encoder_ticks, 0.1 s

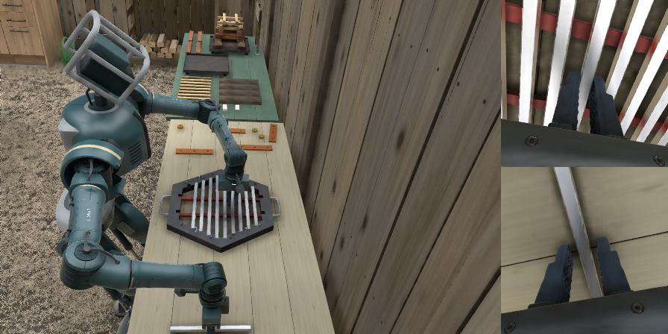R joints 87 83 -105 95 -92 72 12, 386 -493 20, 0 0 -100, -1 100 0, 26. L joints 77 15 -89 89 78 -87 -16, 451 8 34, 0 0 -100, -100 -1 0, 12. Torso joints 373. Base. Camera 391 -1133 1037, 8 80 -59, 100 -5 7
3043,2997,849,3132,1003,2872,2182,26,2927,2220,1034,3055,2931,1057,1869,12,373,0,0,2048

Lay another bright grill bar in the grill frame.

3034,2996,845,3132,1000,2857,2184,26,2920,2219,1031,3053,2925,1062,1868,0,373,0,0,2048
